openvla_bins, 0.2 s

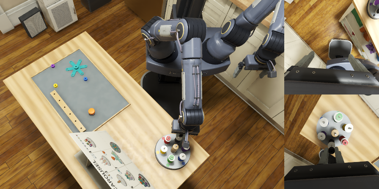R 176 182 1093, -5 45 89, -99 -10 0, 19. L 472 -87 1068, -5 45 89, -100 -1 -5, 110. Base. Camera 1185, 5 -45 -89

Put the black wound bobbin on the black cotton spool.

128 131 133 128 128 128 0 128 128 128 128 128 128 255 128 128 128
